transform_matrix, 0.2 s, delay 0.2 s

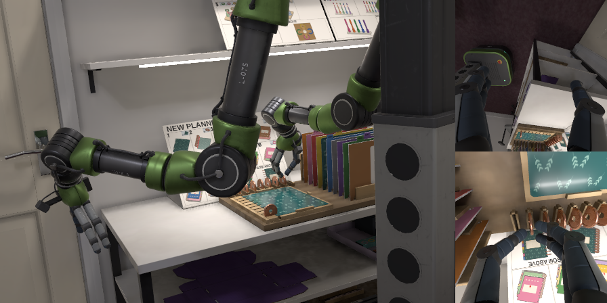R 643 -325 856, 27 3 -96, 22 97 10, 12, tips 0 -15 145, 12 15 147, -12 14 146. L 493 440 893, -2 -20 -98, 100 -7 0, 126, tips 0 75 145, 12 -74 147, -12 -74 147. Base. Camera -581 830 1295, 78 -59 -21, -61 -79 -8
right matrix: -0.937 0.220 0.273 0.643 0.237 0.971 0.033 -0.325 -0.258 0.095 -0.962 0.856; gripper: 0.012; thumb: 0.000 -0.015 0.145; index: 0.012 0.015 0.147; middle: -0.012 0.014 0.146
left matrix: 0.068 0.998 -0.017 0.493 0.976 -0.070 -0.205 0.440 -0.206 -0.003 -0.979 0.893; gripper: 0.126; thumb: 0.000 0.075 0.145; index: 0.012 -0.074 0.147; middle: -0.012 -0.074 0.147
base: 0.000 0.000 0.000

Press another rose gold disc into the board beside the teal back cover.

right matrix: -0.936 0.223 0.274 0.643 0.240 0.970 0.031 -0.326 -0.259 0.095 -0.961 0.843; index: 0.012 0.014 0.146
left matrix: 0.068 0.998 -0.018 0.493 0.976 -0.070 -0.206 0.440 -0.207 -0.004 -0.978 0.893; thumb: 0.000 0.076 0.145
